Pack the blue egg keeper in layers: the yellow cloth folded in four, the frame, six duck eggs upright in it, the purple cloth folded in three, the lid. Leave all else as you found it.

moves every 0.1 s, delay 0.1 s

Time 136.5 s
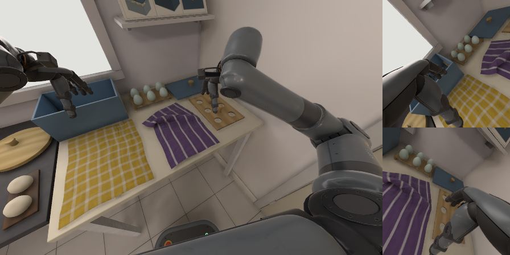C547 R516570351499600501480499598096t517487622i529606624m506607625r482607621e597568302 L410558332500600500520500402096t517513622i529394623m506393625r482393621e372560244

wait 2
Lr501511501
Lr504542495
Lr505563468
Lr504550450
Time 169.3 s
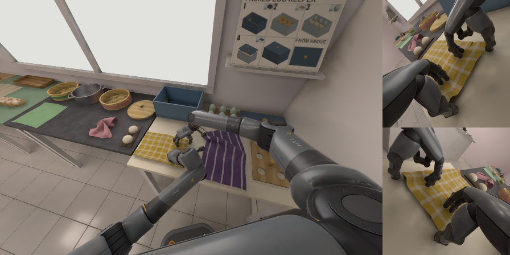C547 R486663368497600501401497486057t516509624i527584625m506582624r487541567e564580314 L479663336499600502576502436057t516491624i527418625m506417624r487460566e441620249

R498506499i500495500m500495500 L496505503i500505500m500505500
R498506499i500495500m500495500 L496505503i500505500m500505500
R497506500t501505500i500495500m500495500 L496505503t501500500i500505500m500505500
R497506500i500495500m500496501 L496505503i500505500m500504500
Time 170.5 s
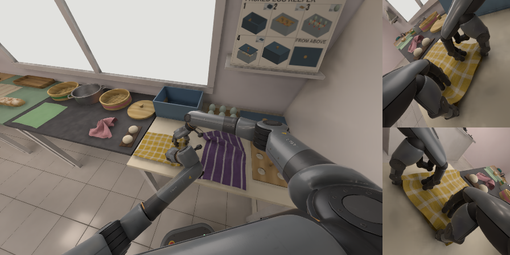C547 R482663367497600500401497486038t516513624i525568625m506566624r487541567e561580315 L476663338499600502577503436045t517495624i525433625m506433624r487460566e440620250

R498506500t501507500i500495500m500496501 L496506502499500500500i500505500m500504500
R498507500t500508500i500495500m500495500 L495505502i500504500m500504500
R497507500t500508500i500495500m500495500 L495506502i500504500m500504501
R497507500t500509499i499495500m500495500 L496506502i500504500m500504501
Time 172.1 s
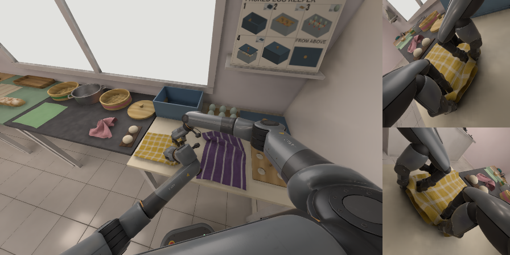C547 R479663367497600500401497486002t517531624i524549625m506549624r487541565e560581315 L474664340499600502577502436013t517483623i523454623m506453623r487460564e439619250

Rt501517495m500493497r500500497 Lt501488498r500500497
Rr500500497 Lt501488498r500500497
Rr500500497 Lr500500497
Rr500500497
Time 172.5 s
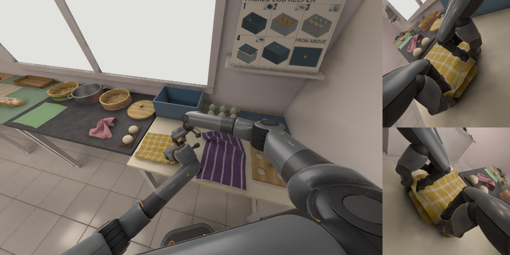C547 R479663366497600500401497486001t517530624i524548624m506548624r487541561e560581315 L473664340499600502577502436002t517476623i523458622m506456623r487460560e439619250

Lt501489498r500499498
Rr500501498
R501500502r500501498 L497498501t501489498r500499499
R498489502 L495487502r500499499
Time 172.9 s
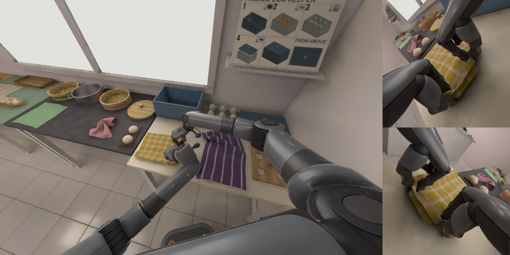C547 R479662366497600500401497486001t517531624i524548624m506548624r487541558e560581315 L473664340499600502577502436001t517475623i523458622m506456623r487459558e439619250

R496476503i499492497r500501499e505485506 L494474502t501490498r500499499
R494466503 L494466501r500499499
R494466501 L494467501
R495472501 L494472501
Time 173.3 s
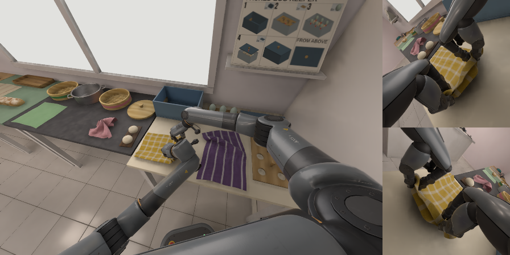C547 R478654366497600499401497486001t517531624i524548624m506548625r487542557e562576316 L471655340499600501577502436000t517473623i523457622m506457623r486458557e439619250

R497482502 L496482501
L499493501
R499499500 L500499500
hold
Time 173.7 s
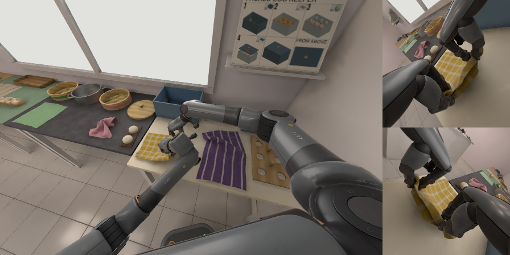C547 R476646367497600499401497486001t517531624i524548624m506548625r486542557e563572317 L470646340499600501577502436000t517473623i523457622m506457623r486457556e438618252

hold
R500500500
R500497500 L500497500
R500487501 L500487500e497498505
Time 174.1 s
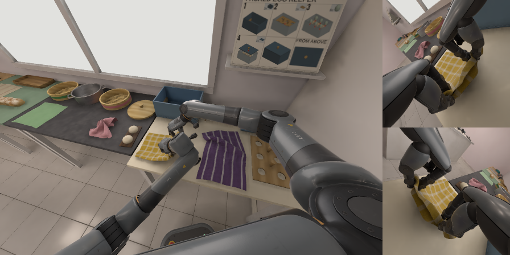C547 R476646367497600499401497486001t517531624i524548624m506548625r486542557e563572317 L470646340499600501577502436000t517473623i523457622m506457623r486457556e438618252

R500474501500501500500 L498474501500502500500
R499463501501504500500 L494463502500505501500
R497457501501508501500e513477504 L489456503500507502500
R494456502501511501500 L485454504501511502500
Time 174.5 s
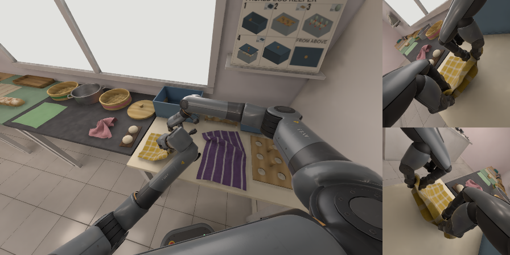C547 R475633367497600500401497490001t517531624i524548624m506548625r486542557e568565318 L468634341498600502574503432000t517473623i523457622m506457623r486457556e436616256

R493457503501513502500 L482455506501513502500
R492458503501514502500 L480456507501514503500
R492457503502514502500 L479457508501515503500e479489514
R492458502502515502500 L479457508501516502500e478487514
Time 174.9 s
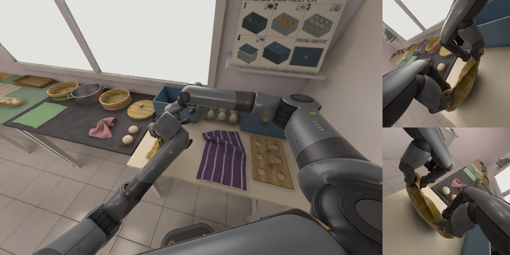C547 R472614368494600503401494509001t517531624i524548624m506548625r486542557e573556318 L460614344495600504559506420000t517473623i523457622m506457623r486457556e428613261

R491458502502516502500 L478457509501516502500
R490458501502516502500e503479500 L477458510502517503500
R489459501502517503500e501479500 L476459510502518503500e488492507
R488461501503518503500 L476460511502518502500e482486511
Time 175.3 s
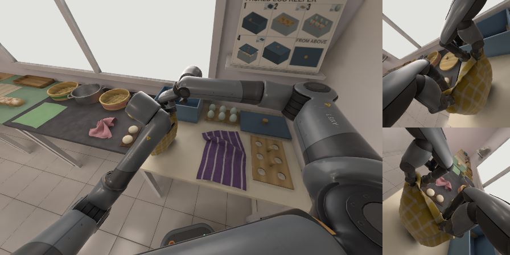C547 R468596369492599507406490532001t516531624i524548624m506548625r486542557e574547318 L451596348492599508537510408000t517473623i523457622m506457623r486457556e421607266

R488463500503518502500 L477463512502518502500
R487466500503518501500m500493496 L476466512503519502500
R486470500503518501500 L476470513503519502500
R486475499503518501500 L477474513503518501500
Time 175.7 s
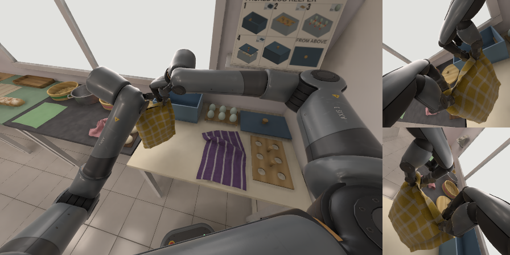C547 R463580369492599513418486555001t516531624i524548624m506548625r486542557e570541319 L441580353492599513510514401000t517473623i523456622m506457623r486457556e413600271

R486478498504518501500 L478478513503518501500
R486481498504518501500 L478482514504518501500
R485484497504517501500 L478485514504518501500
R484487497504517501500e475490503 L478489514503518501500
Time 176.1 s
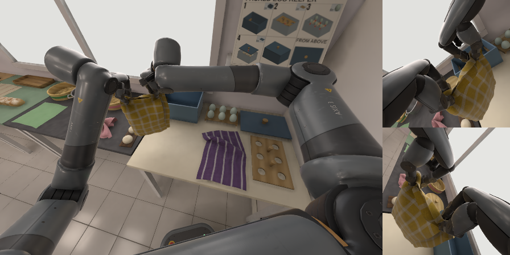C547 R457571369495598519435482574001t516531624i524548624m506548625r486542557e562539321 L432571359494598520483518403000t517473623i523456622m506457623r486457556e408595272

R484490497504517500500 L480492514503518500500
R487493498503514500500 L484494511503514500500
R491495498502509500500 L488496508502510500500
R496498499501505500500 L495498505
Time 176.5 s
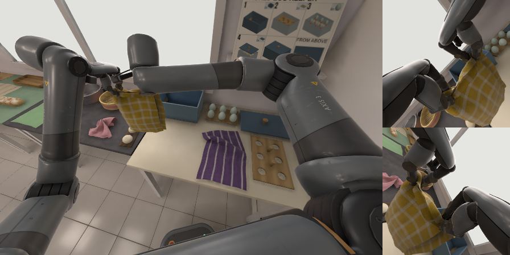C547 R451567368499597524453478586001t515531624i524548624m506548625r486542557e553535322 L424567365498597524460522411000t517473623i523456622m506457623r486457556e405591274

R500499500
L501500500500500500500
hold
hold
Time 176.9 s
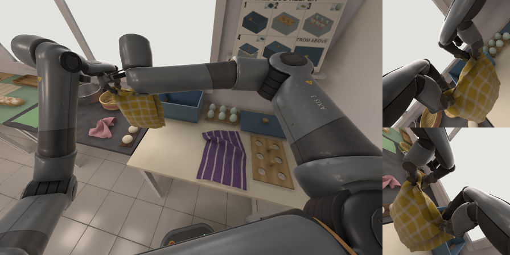C547 R450566368500597525456478587001t515531624i524548624m506548625r486542557e551535322 L424566366499597525458522412000t517473623i523456622m506457623r486457556e405591274

hold
B502500499
B510500494
B521500487
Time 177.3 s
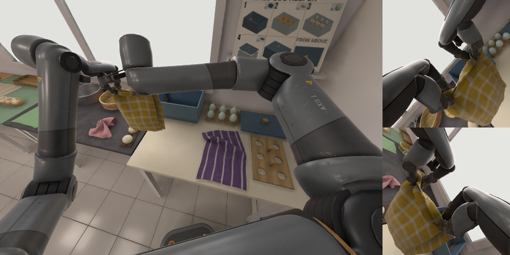C547 R450566368500597525455478587001t515531624i524548624m506548625r486542557e551535322 L424566366499597525458522412000t517473623i523456622m506457623r486457556e405591274

B533499479
B543499473
B551498469
R502501503 L501501503 B556498466
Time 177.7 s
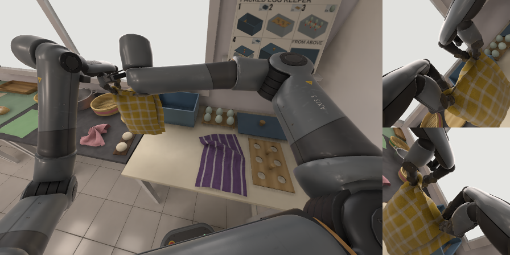C547 R450566368500597525455477587001t515531624i524548624m506548625r486542557e551535323 L424566366499597525458523412000t517473623i523456622m506457623r486457556e405591275

B559498464
B560498466
B558498466
B554498468
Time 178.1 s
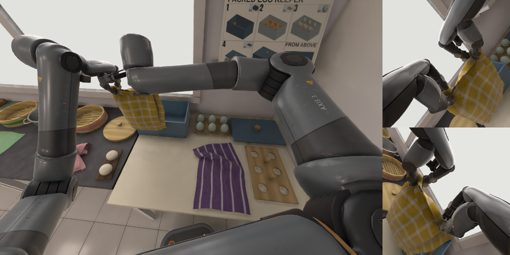C547 R450566368500597525455478587001t515531624i524548624m506548625r486542557e552535324 L424566366499597525458522412000t517473623i523456622m506457623r486457556e405591278

B547499472
B539499478
B529499483
R499497495 L499498495 B517500489
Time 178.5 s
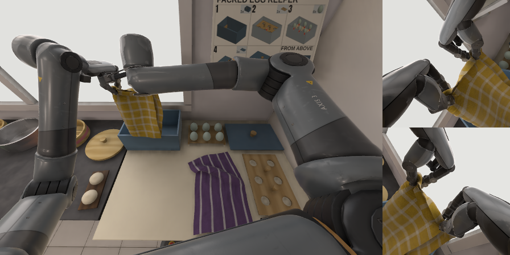C548 R450567367500597524455478587001t515531624i524548624m506548625r486542557e552535322 L424567365499597524458522412000t517473623i523456622m506457623r486457556e405591275

B506500497
hold
R500498496
hold
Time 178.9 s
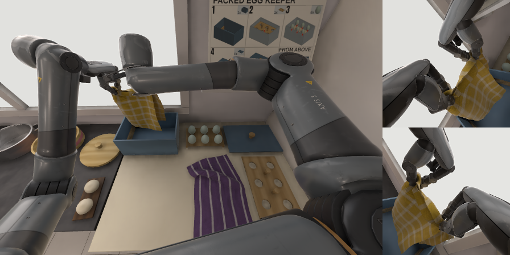C547 R450567367500597525455478587001t515531624i524548624m506548625r486542557e551535322 L423567365499597525458522412000t517473623i523456622m506457623r486457556e405591274

hold
hold
hold
hold
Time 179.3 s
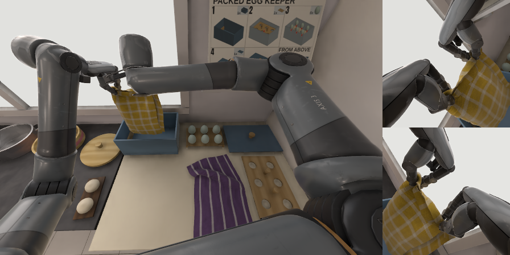C547 R450567367500597525455478587001t515531624i524548624m506548625r486542557e551535322 L423567365499597525458522412000t517473623i523456622m506457623r486457556e405591274

hold
hold
hold
hold
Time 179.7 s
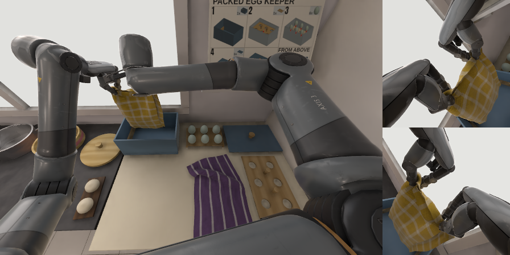C547 R450566368500597525455478587001t515531624i524548624m506548625r486542557e551535322 L423567365499597525458522412000t517473623i523456622m506457623r486457556e405591274

hold
hold
hold
hold
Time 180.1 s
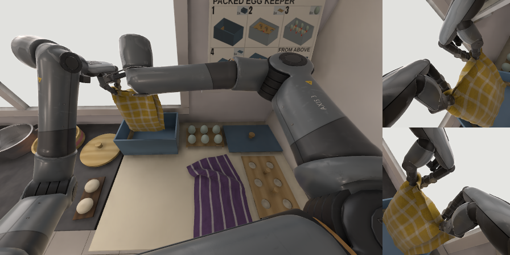C547 R450567368500597525455478587001t515531624i524548624m506548625r486542557e551535322 L423567365499597525458522412000t517473623i523456622m506457623r486457556e405591274

hold
hold
hold
hold
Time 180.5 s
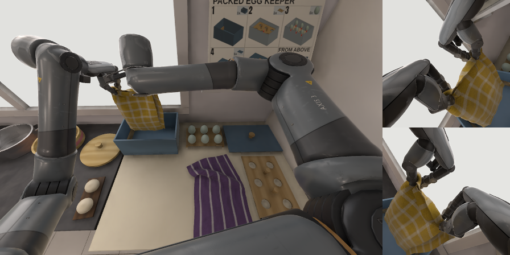C547 R450567368500597525455478587001t515531624i524548624m506548625r486542557e551535322 L423567365499597525458522412000t517473623i523456622m506457623r486457556e405591274

hold
hold
hold
hold
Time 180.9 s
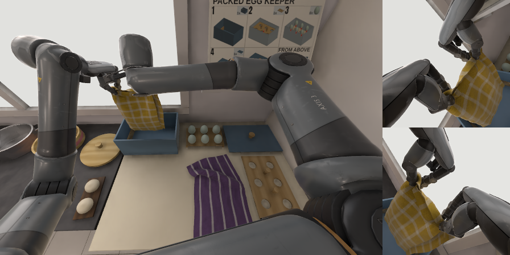C547 R450567368500597525455478587001t515531624i524548624m506548625r486542557e551535322 L423567365499597525458522412000t517473623i523456622m506457623r486457556e405591274

hold
R500508492 L500508492
R501517483499500500500 L500518483499500500500
R501524477 L500524478498500500500
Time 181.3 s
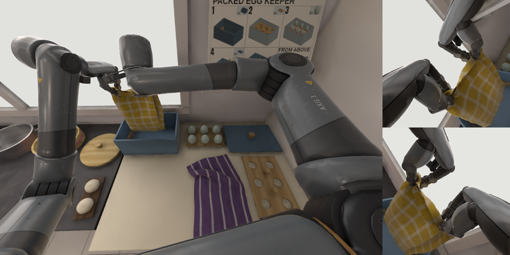C547 R450569365500597525455478587001t515531624i524548624m506548625r486542557e552536322 L423569363499597525458522412000t517473623i523456622m506457623r486457556e404594270

R501526475499500500500 L500526475498500500500
R501527475498500500500 L501527475498500500500
R501528475e502510501 L501527475498500500500
R501527476498500500500e502510501 L500527476498500500500
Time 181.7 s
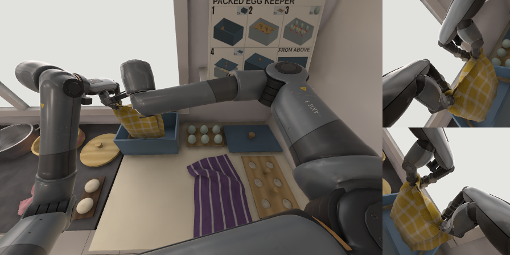C547 R450579356500597523455479587001t515531624i524548624m506548625r486542557e553541323 L424579354499597523458520411000t517473623i523456622m506457623r486457556e404601262

R501526479e501511501 L500527480
R501524493500500500500e501511501 L500525493500501500500
R500523508503500499500 L500522508502501500500
R500521519504499500500 L500521519504500500500
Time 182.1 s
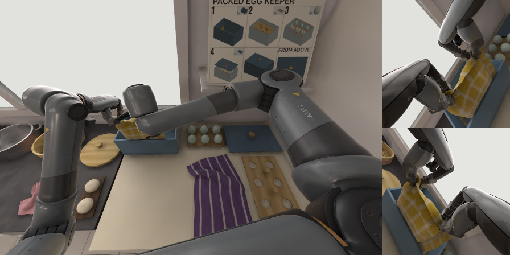C547 R450591350499597522456480587001t515531624i524548624m506548625r486542557e553546323 L424591348499598522458520412000t517473623i523456622m506457623r486457556e406609251

R500520524504499500500 L500520524505500500500
R500519526504500500500 L500519525504500500500
R500518525504500500500 L499518524504500500500
R500519526503500500500 L499519525503500500500
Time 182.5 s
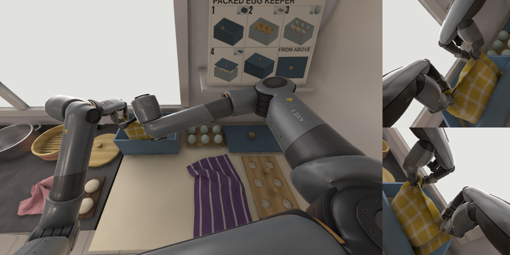C547 R450599358500596527455476586001t515531624i524548624m506548625r486542557e552550323 L424599356500596527458524413000t517473623i523456622m506457623r486457556e408610251

R500520528502500500500e495507500 L499520527502500500500
R500521529502500500500 L500521529502500500500
R500521530 L500522529
R500521529501500501500 L499521528502500501500
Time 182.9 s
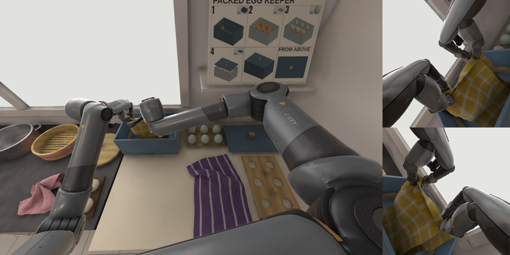C547 R450608371500595530455473585001t515531624i524548624m506548625r486542557e550555322 L424609369500595530458527414000t517473623i523456622m506457623r486457556e411609256

R500521529502500501500 L499520527
R499521528 L500520528
R500521529e488509498 L500520528502500500500
R500520528501499500500 L500521527
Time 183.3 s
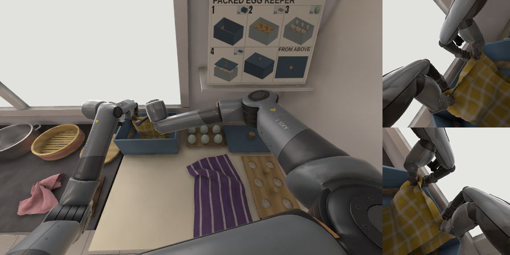C547 R450618383500595532456471585001t515531624i524548624m506548625r486542557e545560322 L423618381499595531457528414000t517473623i523456622m506457623r486457556e413606263

R499521524 L499522523
R500523512499500500500 L500523511499499500500
R501524500497500500500 L500524499496499500500
R501525492495500500500 L500525492495500500500
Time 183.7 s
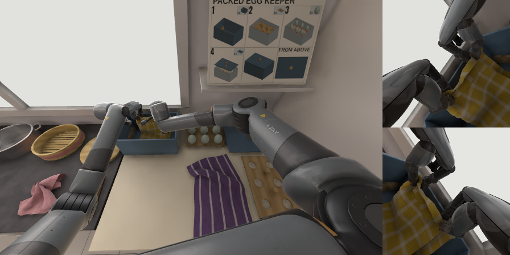C547 R450628390500595531455473585001t515531624i524548624m506548625r486542557e541566320 L423628388499595531458527413000t517473623i523456622m506457623r486457556e416605266

R500525490494500500500e496508497 L500525489494500500500
R500523490493500500500 L500524489493500500500
R501522490493500500500 L500522490493500500500
R501521490492501500500 L501521490492500500500
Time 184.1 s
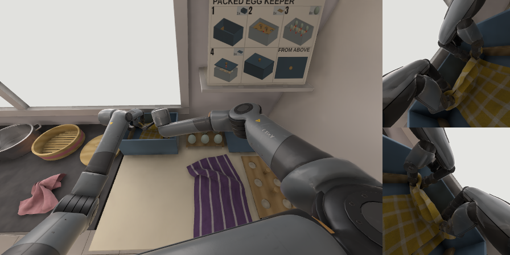C547 R450637387500597523455479587001t515531624i524548624m506548625r486542557e540568319 L423638385499597523458520412000t517473623i523456622m506457623r486457556e416606265

R500520490491501500500 L501520489491500500500
R500520489491500500500 L500520489491500500500
R501520488491500500500 L500520489491500499500
R501520489491500500500e494503499 L500521489491500499500
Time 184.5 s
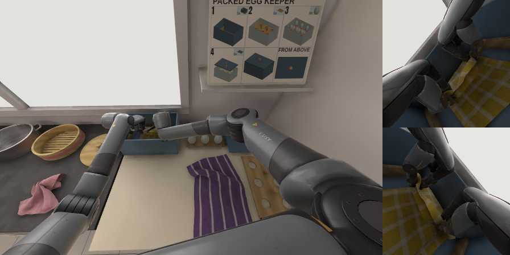C547 R450648381500600509455492589001t515531624i524548624m506548625r486542557e538573318 L423648379499600509458508409000t517473623i523456622m506457623r486457556e416606265

R500521489491500499500 L501520489491500500500
R500519490492500499500 L500519490492500500500
R501517491493500500500 L500517491493500500500
R501514493495500500500 L500514493495500500500
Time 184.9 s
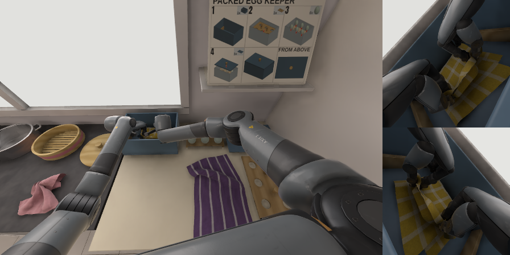C547 R450656376500600496455503589001t515531624i524548624m506548625r486542557e536575316 L423656374500600496458497409000t517473623i523456622m506457623r486457556e417606266

R501512495497500500500 L500511495497500500500
R500507497 L500507497
hold
hold
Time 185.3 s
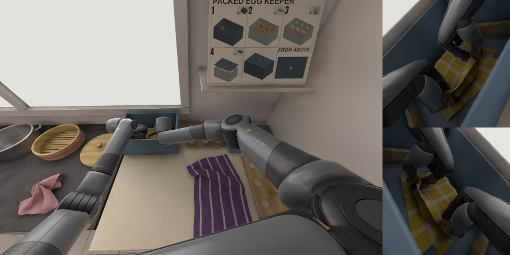C547 R450660375500600493455507589000t515531624i524548624m506547624r486542557e534576316 L423660372500600493458493409000t517473623i523456622m506457622r486457556e417606267

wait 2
R501502498t502515496i500496498m500497498 L500502499t500492498i500499500m500499500r500500501
Rt502503499i501509502m500510501r500499504 L500502498t500499499i501484504m500486502r500501504
R500503497t501491499i502521502m500520501r500500507 L500502497t500507500i502475503m500474503r500502508
R500502497t501486500i503528501m500523501r500500507 L499501497t499511501i503470502m500471503r500500507
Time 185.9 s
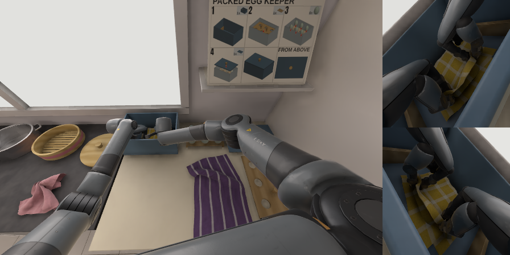C547 R450660374500600493455507589001t516531624i524548624m506549624r487542558e535576316 L423660372500600493458493409002t517473623i523454623m506453623r487458558e417606266

R500503497t500484499i503528498m500520500r500499505 L500502498i503472498m500478500r500501506
R500504499t500492500i502522497m500520499r500498504 L500503499i502478498m500482499
R500503499i502516498m500517500 L500503499t500502500i501485497m500486499
R500503498i501511499m500514500 L500502498m500490500
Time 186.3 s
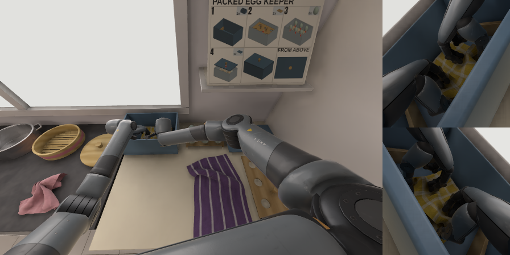C547 R450660373500600493455506589044t516516623i526578623m506576622r487540566e536576316 L423660371500600493458494409045t516483624i527421623m506422623r487460566e417607265

R500503498t500501500m500509501 L500502498i500495500
R500503498i500502501m500506502 L500502498i500502502
R500503498i500499502m500504503 L501502499i499507502m500499501
R500503497i500497502m500502503 L501502499i499509502m500500502
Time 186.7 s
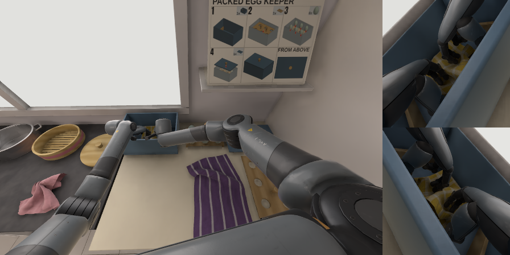C547 R450660372500600493456506589051t517517623i527585623m506583623r487540567e536576316 L423660370500600493458494409051t516484623i527416623m506417623r487460567e416608264

R500503497i500496501m500501502 L500502498i499508501m500502502
R499502497i499494501m500499502 L500501497i499506501m500502502
R499500497i499494501m500498502 L500499498i500505500m500503501
R500498498i500495500m500496502 L500496499m500503501
